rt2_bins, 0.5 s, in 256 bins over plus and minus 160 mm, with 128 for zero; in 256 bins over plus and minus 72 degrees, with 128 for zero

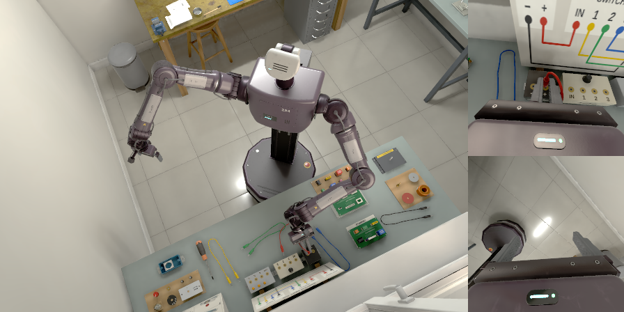R 403 -592 211, 0 0 -100, 0 -100 0, 110. L 583 293 76, 57 55 -61, 70 -72 0, 11. Base. Camera 831 162 1729, -34 -21 -92, -33 94 -9

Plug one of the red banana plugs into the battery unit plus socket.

0 128 128 128 128 128 128 0 128 128 121 128 128 128 255 128 128 128
